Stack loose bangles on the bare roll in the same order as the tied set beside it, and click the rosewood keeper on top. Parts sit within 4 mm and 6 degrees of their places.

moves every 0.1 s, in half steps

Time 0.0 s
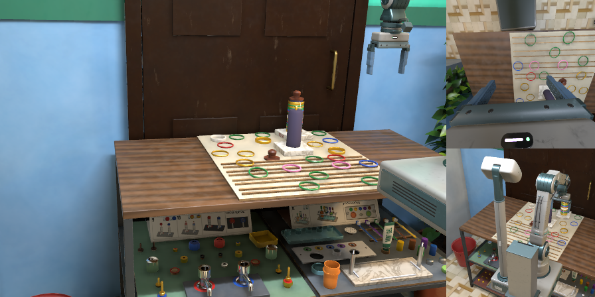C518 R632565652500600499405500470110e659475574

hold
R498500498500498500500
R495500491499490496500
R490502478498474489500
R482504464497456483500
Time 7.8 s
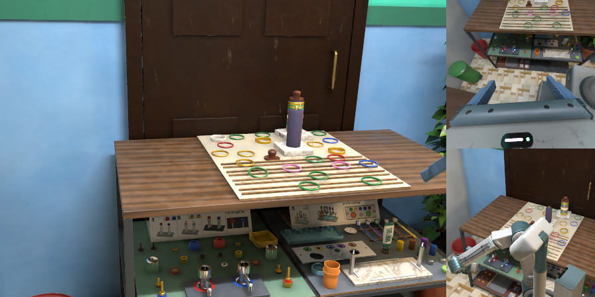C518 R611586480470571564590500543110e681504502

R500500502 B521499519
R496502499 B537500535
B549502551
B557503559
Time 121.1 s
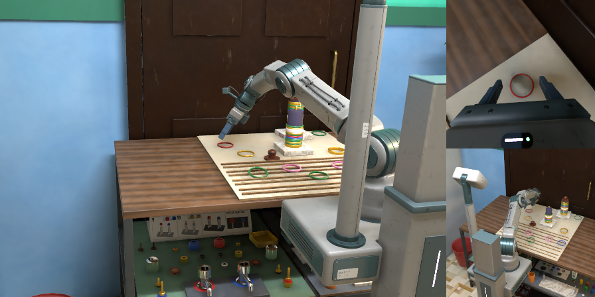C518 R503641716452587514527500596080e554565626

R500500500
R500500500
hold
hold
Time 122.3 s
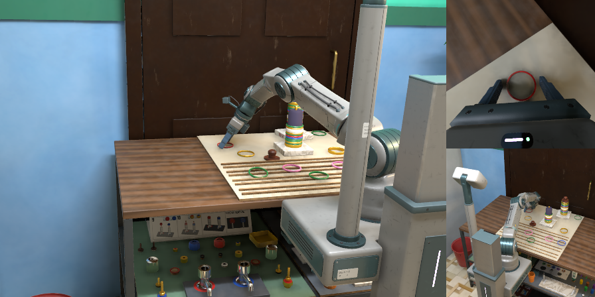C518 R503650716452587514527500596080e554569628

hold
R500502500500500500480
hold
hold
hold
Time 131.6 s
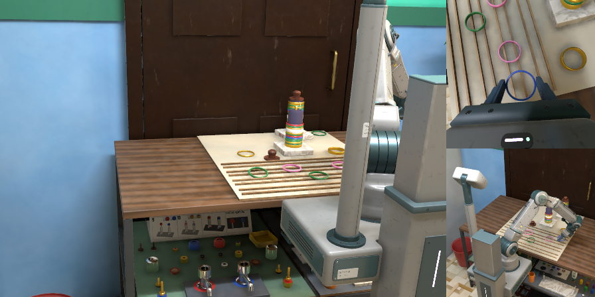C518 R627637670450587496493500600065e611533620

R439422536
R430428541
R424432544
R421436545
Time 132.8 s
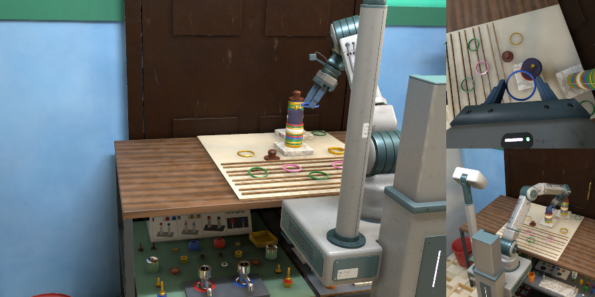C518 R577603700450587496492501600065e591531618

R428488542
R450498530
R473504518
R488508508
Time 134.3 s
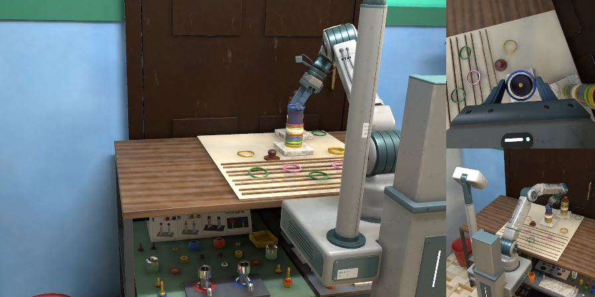C518 R568607706450586496492500600065e587537622

R500516500
R500532500
R500546500
R500554500
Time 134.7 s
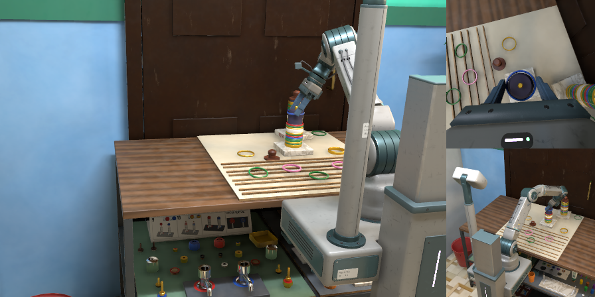C518 R568614706450586496492500600065e587539624

R500554500
R500540500
R500524500
R500512500
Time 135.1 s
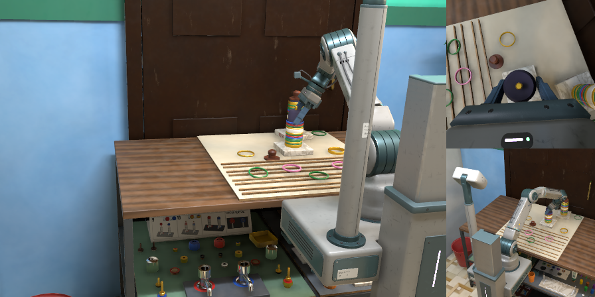C518 R568621706450586496492500600065e586541625

hold
hold
R500504500500500498515
hold
hold
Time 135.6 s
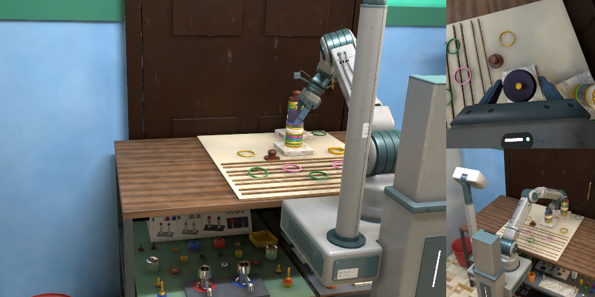C518 R568622706450587496493500600080e586541626

hold
hold
hold
R502492500
R500484502502496500500
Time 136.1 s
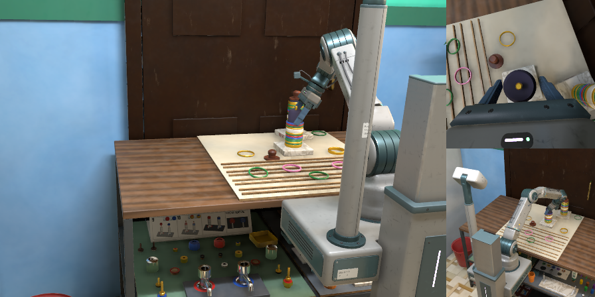C518 R568621706450587496492500600080e586541625

R481474503502488500500e489506502
R455470500502478500500
R426474481504466501500
R412480459506454501500
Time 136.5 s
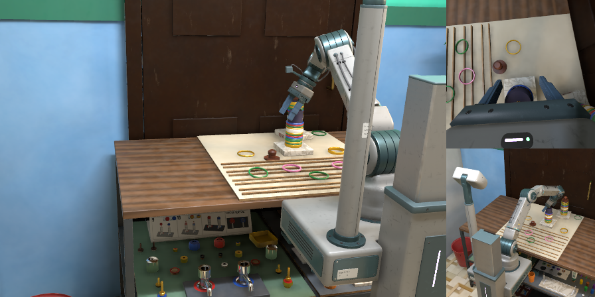C518 R558616704451587489474498596080e583542625

R411490438506446499500
R419502427507440497500
R431512417507436497500
R441514409507434497500
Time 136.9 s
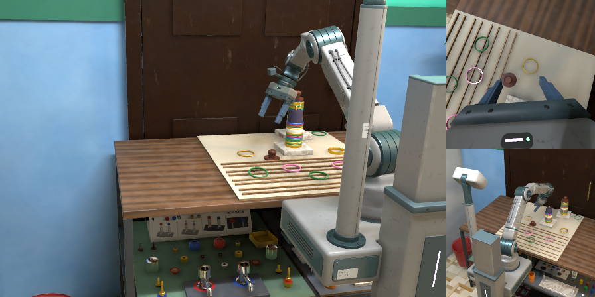C518 R542617688461588474435494576080e575539620

R447518404509432495500
R456524403509432493500
R464528401509432493500
R474530400507434493500
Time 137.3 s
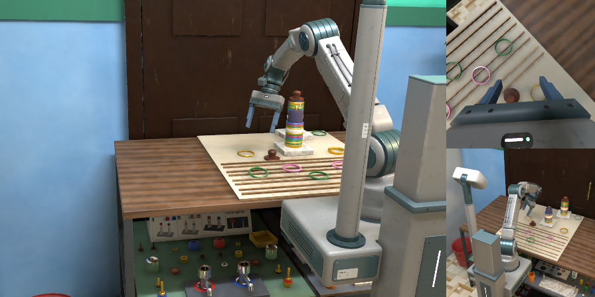C518 R533622668480592465407493536080e568533611

R481532399508436491500e467472446
R489538401508440491500
R495542402508444491500
R504542405508452491500
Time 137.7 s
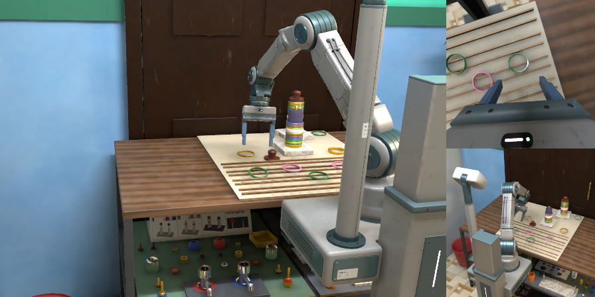C518 R531630647500594466400498494080e563527600

R508542416505462493500
R509538435503472494500
R507528461503482496500
R503518480
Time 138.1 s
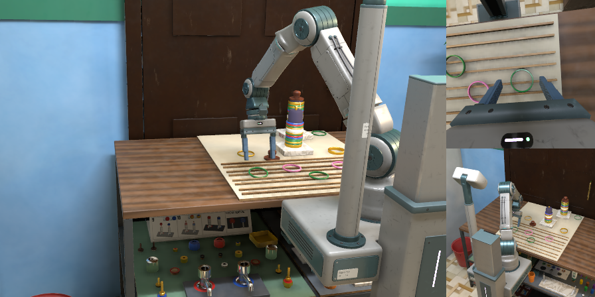C518 R533637635509595470403502476080e561524594

R501512492500498500500
R500510498
R500506500
R500504502
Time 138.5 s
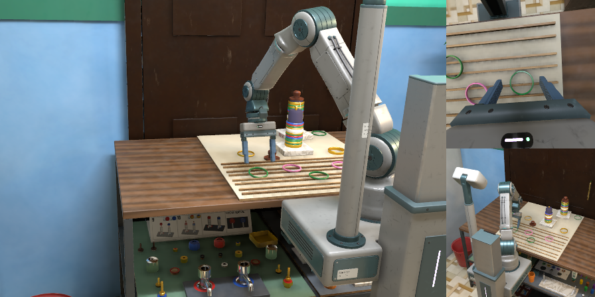C518 R533638634509595470403502476080e560524594

hold
R500500500
hold
hold
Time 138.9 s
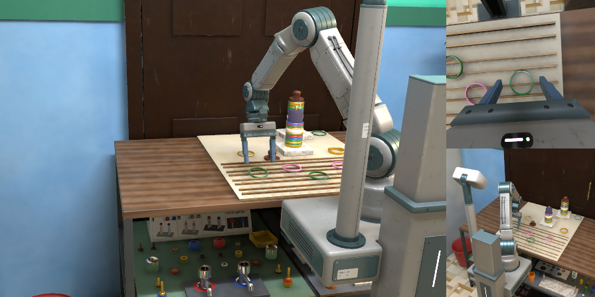C518 R533638634509595470403502476080e560524594

R500514502
R500528502
R500538500
R500538500
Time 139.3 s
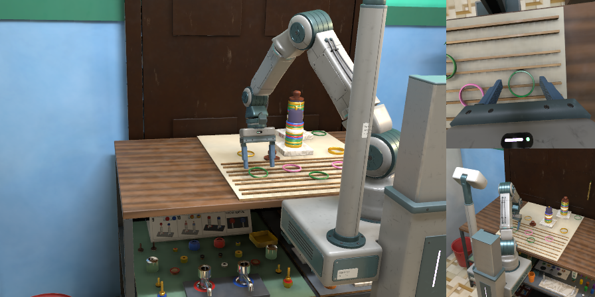C518 R533644634509595470403502476080e559527596

R500532500
R500522500
R500512500
hold
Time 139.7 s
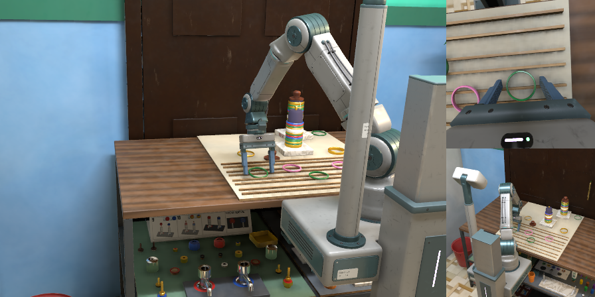C518 R533648635509595470403502476080e557529598

R500500500
hold
R500500500500500500480
R500500500
hold
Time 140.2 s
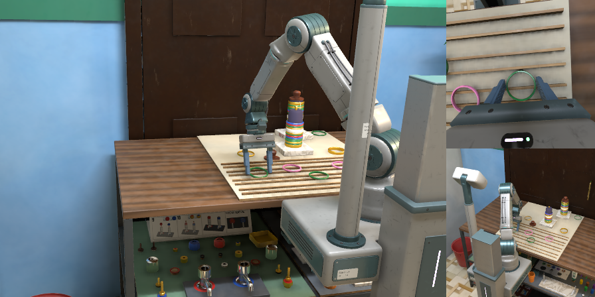C518 R533648635509595470403502476065e557529598

hold
R500496500
R500482500500500500492
R503462505500498500500
R514438523498490498500
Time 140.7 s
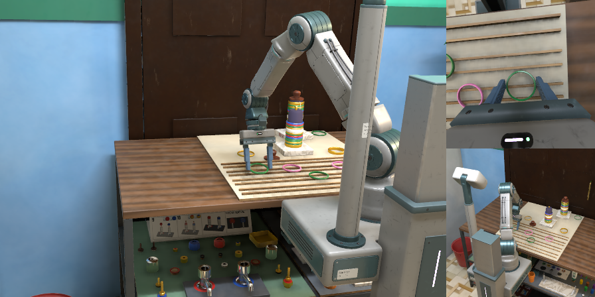C518 R533643635510595470403502475065e558527597

R527422543497480495500
R536418563497468491500
R544424575496456489500
R547432581494444489500
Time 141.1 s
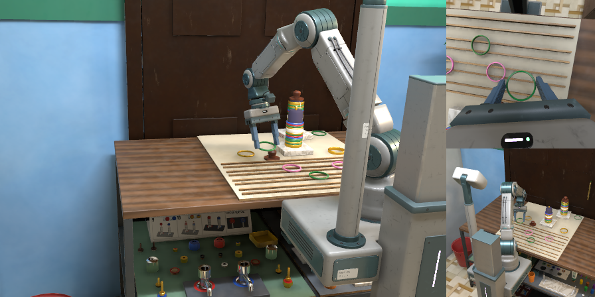C518 R541627649522593471413506451065e562526598

R550436586492438488500
R552440590492432488500e498520526
R553442592492430488500
R553448592491430490500
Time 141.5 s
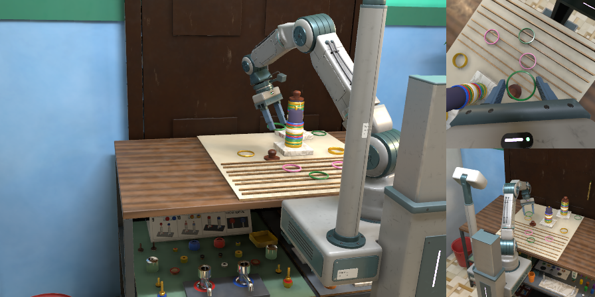C518 R551615667541589481447506416065e563529603

R555450595491432492500
R554454597493434493500
R552458598493438495500
R554462599494446497500
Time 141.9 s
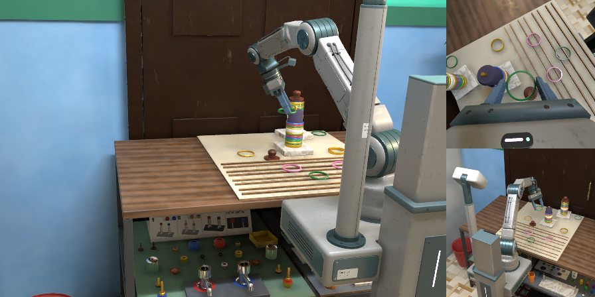C518 R562605687549587496490502401065e566532610

R554470597494456497500
R546482585496472499500
R537494569498486500500
R527502545
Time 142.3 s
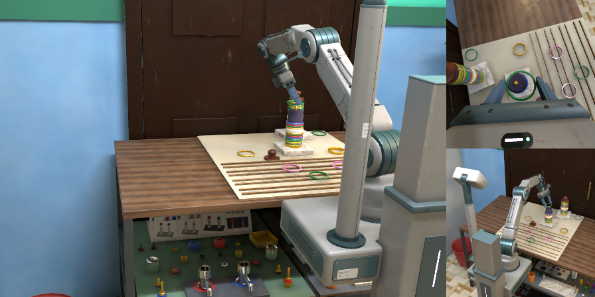C518 R571602704550587503507499400065e571539619

R514506523
R503510507
R500516502
R498520500
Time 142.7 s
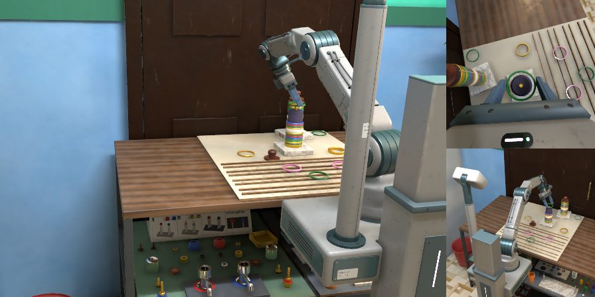C518 R572605706550587503507499400065e571542621

R498516500
R498510500
R500506500
hold
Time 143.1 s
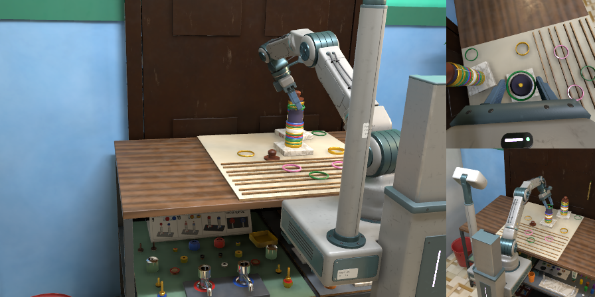C518 R572607706550587503507500400065e571542621

hold
hold
R502506500
R502516500
R502530500
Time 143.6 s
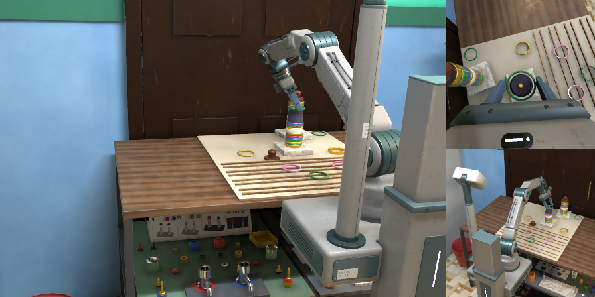C518 R572609706550587503507499400065e571542621

R500538500
R500544500
R500544500
R500534500
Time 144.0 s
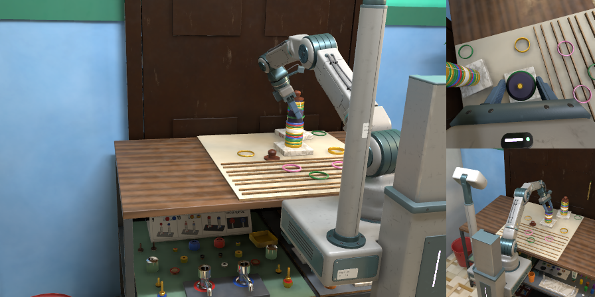C518 R572617706550587503507499400065e570544622

R500522500
hold
R500502500
hold
hold
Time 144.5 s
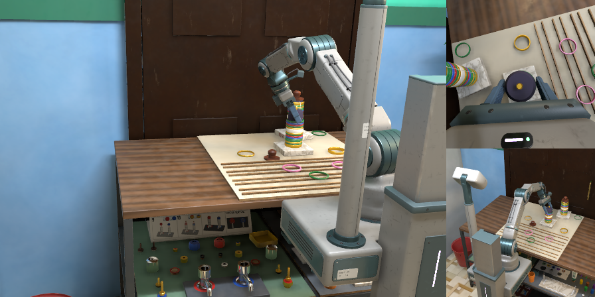C518 R572620706550587503507500400065e570545623

R500500500502500500515
hold
R500500500500500500500
R500500500
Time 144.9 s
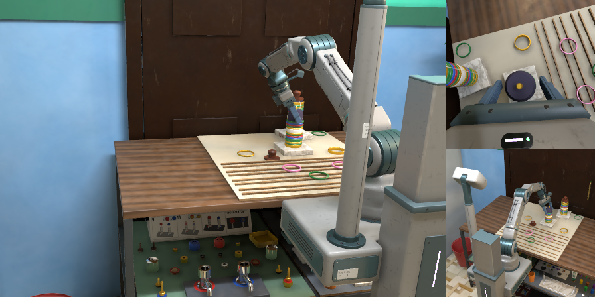C518 R572620706550587504507500400080e570545623

hold
hold
R504490501
R513480498500502500500
R540468489500504500500
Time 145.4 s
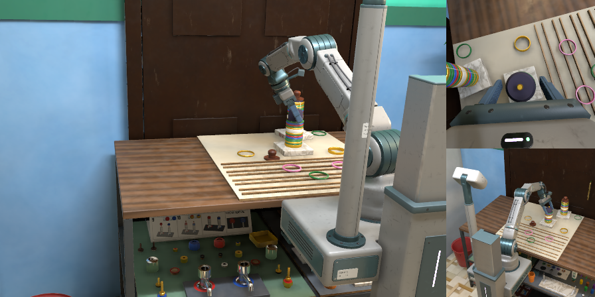C518 R573618706550587503507500400080e570544622

R569464475500506500500
R583472451500510500500
R579486428500512500500
R564502410500512500500
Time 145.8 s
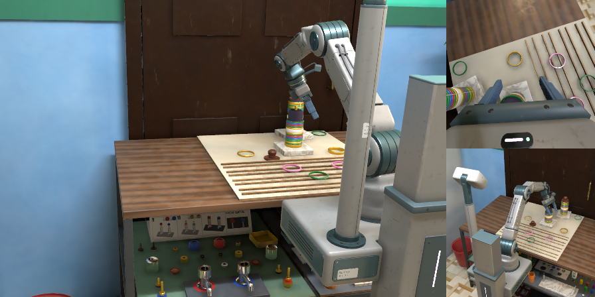C518 R588613697550587500501500400080e577532615

R550512399500514500500
R533520392500516500500
R519526392498516500500
R504534391498514500500
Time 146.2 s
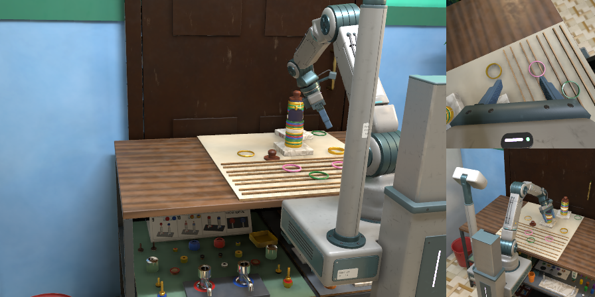C518 R596616675550587496490501400080e581521602

R494538391498514500500
R484540394500516500500
R475544396500516500500e486482463
R466548401498512500500
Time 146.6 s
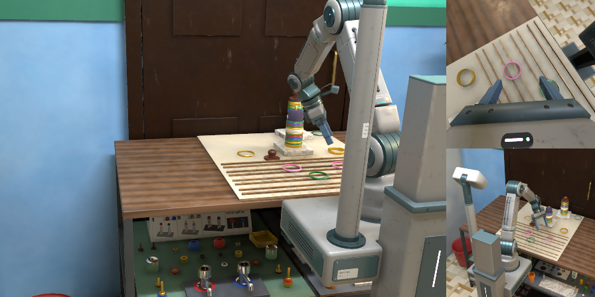C518 R593625653549587491480501402080e580516593

R461550406498510502500
R461550420498510502500
R464544437500508500500
R476532461500504500500
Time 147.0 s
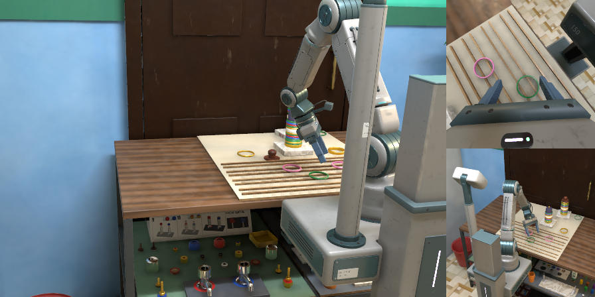C518 R586635636549586487474500404080e576515590

R489520480
R497514495
R498510500
R500506500
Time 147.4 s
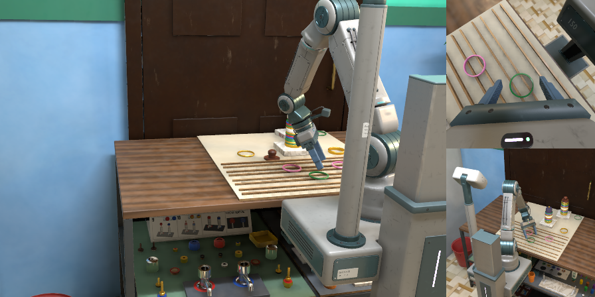C518 R584638633548587487473500404080e574516591

hold
hold
hold
R500514502
R500528502
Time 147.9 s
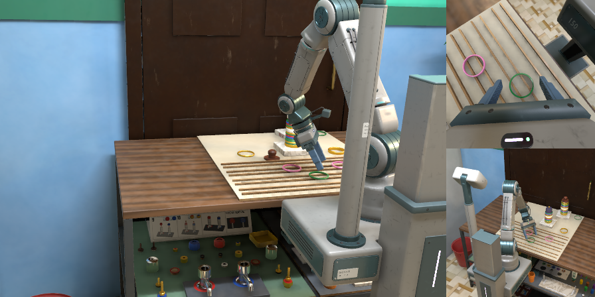C518 R584639633548587487473500404080e574517592

R500538500
R500538500
R500534500
R500524500
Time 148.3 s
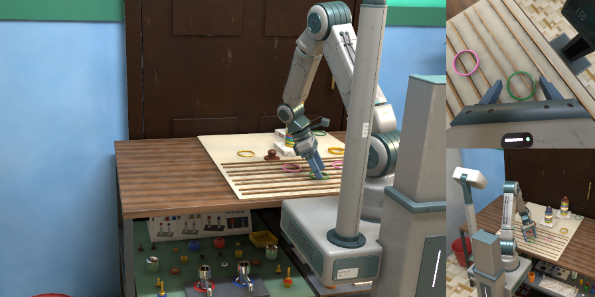C518 R584647633548587487473500404080e570521597

R500512500
hold
hold
hold
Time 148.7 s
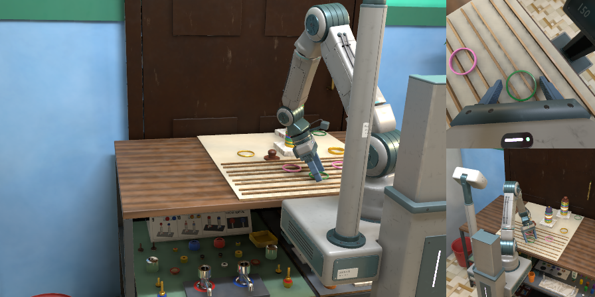C518 R584648633548587487473500404080e570522598

R500498498500500500480
hold
R500500500
hold
R500492502
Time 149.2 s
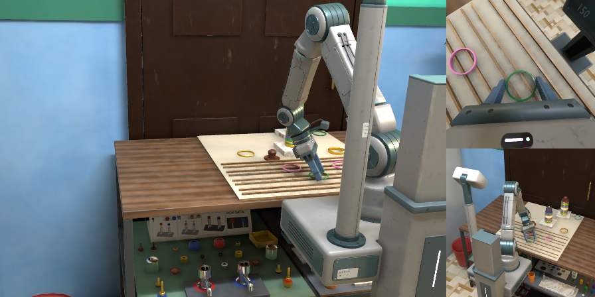C518 R584648633548587487473500404065e570522597

R500474502500500500492
R498450512
R497428530500496500500
R494418550500490500500
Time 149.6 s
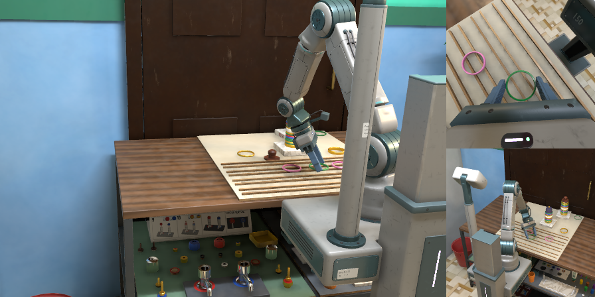C518 R584639636548587487474500403065e574518593

R491418565500484500500
R489424577500480500500
R487428587500478498500
R487434589500476498500
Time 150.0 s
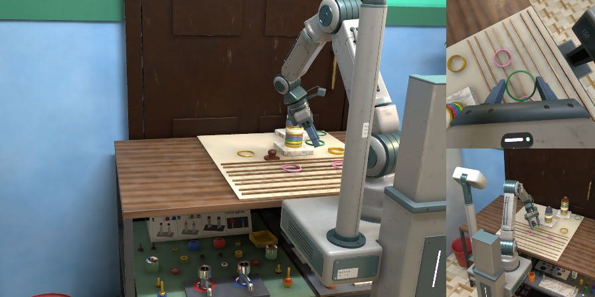C518 R581623652549587494487500401065e577516592

R486438591500474498500
R486442593500472500500
R485444597500474500500
R485450599500476500500
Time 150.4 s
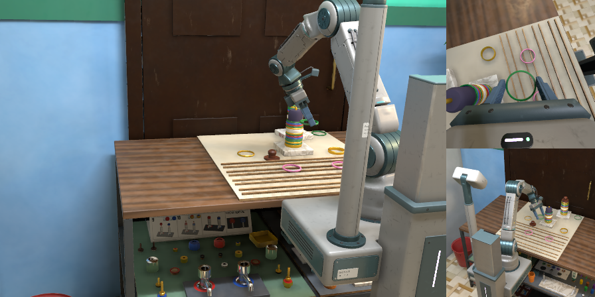C518 R578611671550587502506499400065e577518597

R485454601502476500500
R482460603502478500500
R482468603502482500500
R485482597500486498500
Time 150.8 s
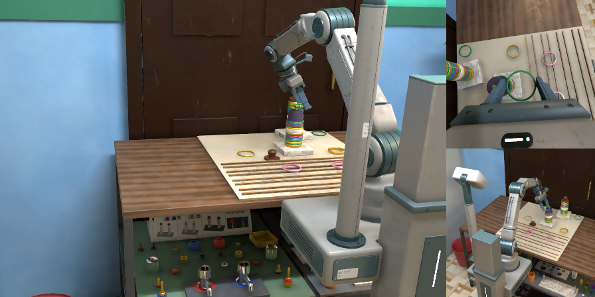C518 R574602692549587510521500402065e575526607

R488494583
R490504559502496500500
R494508534
R498510514
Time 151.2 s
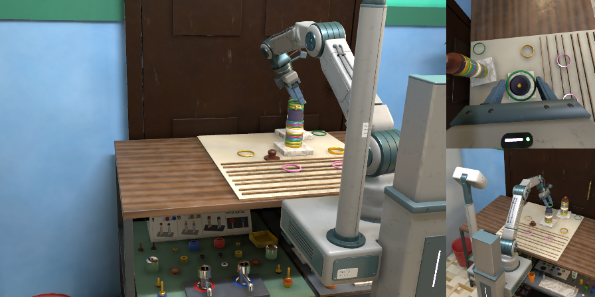C518 R572602705548587512525500403065e573535616

R499514506
R498518502
R500518500
R500514500
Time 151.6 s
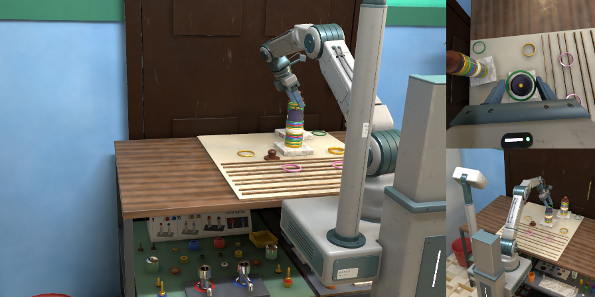C518 R572606706548587513525500403065e573536617

R500508500
R500504500
hold
hold
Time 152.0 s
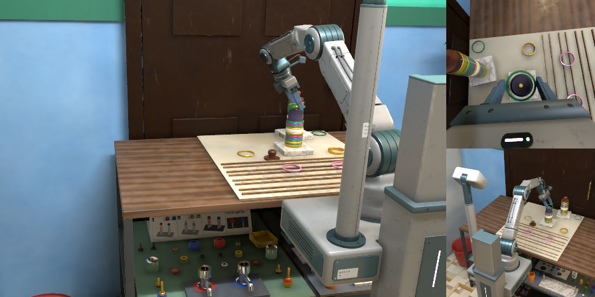C518 R572607706548587512525500403065e573537618

hold
R500506500
R500516500
R500528500
R500536500e489510504
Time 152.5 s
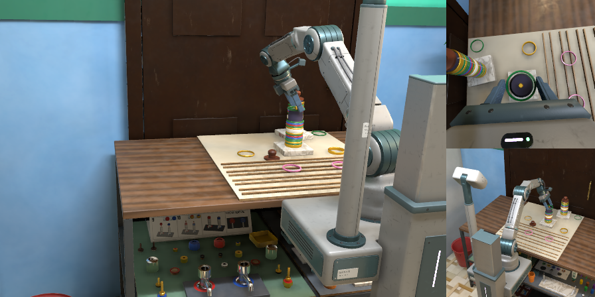C518 R572610706548587512525500403065e573537618

R500540500
R500540500
R500532500
R500520500
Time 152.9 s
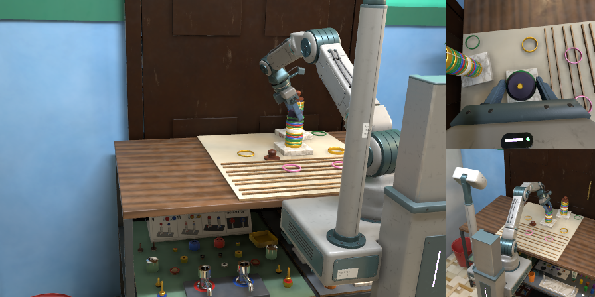C518 R572618706548587512525500403065e571540619

R498508500
hold
hold
R500502500500500500515
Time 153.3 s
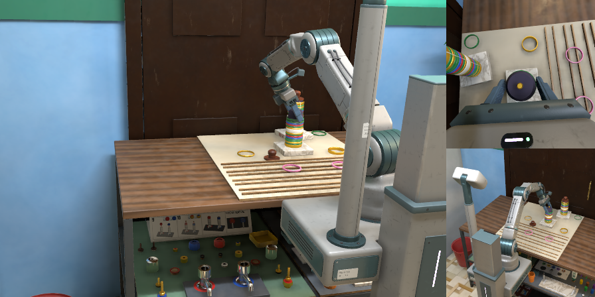C518 R572619706549587512525500403066e571540619

hold
R500502500
hold
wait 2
R487500496
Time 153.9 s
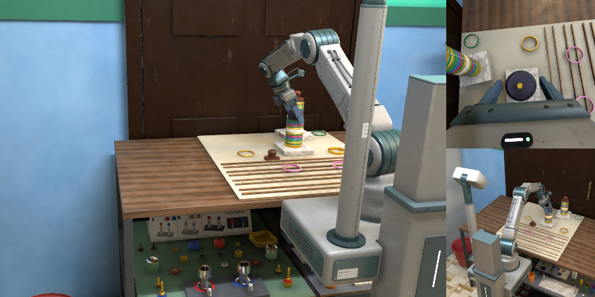C518 R572619706549587512525500403080e571540620

R469502491
R442508484500496500500
R422516479500492500500
R411526473500490500500
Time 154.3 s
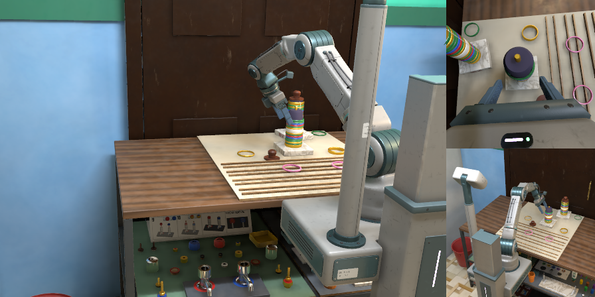C518 R559621702548587514528500404080e566541618

R410534470500490500500
R410540470500488500500
R410542470500488500500
R412544471500490500500
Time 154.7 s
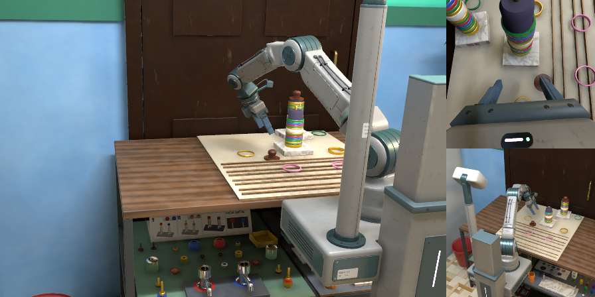C518 R540630696547586518536500407080e557545616

R417544474500490500500
R429540476500492502500
R445534480500494502500
R466524488
